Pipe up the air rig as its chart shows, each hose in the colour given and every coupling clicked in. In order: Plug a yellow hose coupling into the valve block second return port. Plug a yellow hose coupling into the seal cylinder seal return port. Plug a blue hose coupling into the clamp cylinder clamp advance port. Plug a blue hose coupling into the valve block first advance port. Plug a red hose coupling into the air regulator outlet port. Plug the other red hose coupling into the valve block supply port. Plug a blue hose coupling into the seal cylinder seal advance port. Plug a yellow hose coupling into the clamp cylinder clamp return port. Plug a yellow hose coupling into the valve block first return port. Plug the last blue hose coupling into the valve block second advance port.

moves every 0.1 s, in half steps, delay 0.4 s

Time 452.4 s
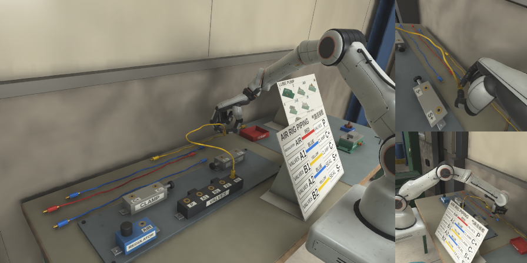C524 R537627532492595471404501529000t524551655i526581656m508557591r487558582l470558574e605522458

R496496466468492508500
R496502469468492508500
R496520472469492507500
R496536477473492505500
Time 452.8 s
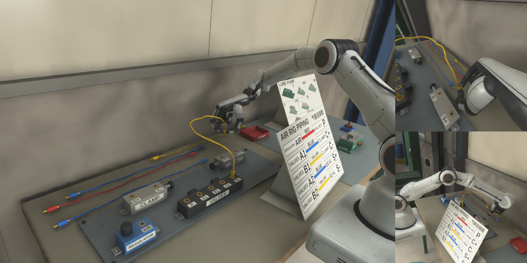C524 R536624523490586450403501522000t524551655i526581656m508557591r487558582l470558574e605530462

R498540487483494503500
R498534496493498502500
R501520499497500500500
hold
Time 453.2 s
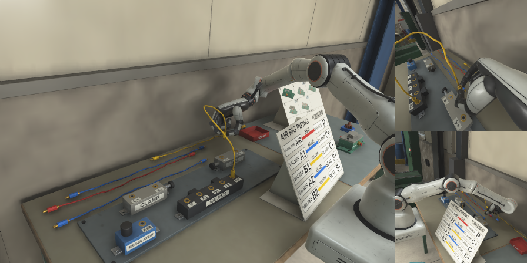C524 R535624516489572432401501516000t524551655i526581656m508557591r487558582l470558574e604542467

hold
R500498497
hold
hold
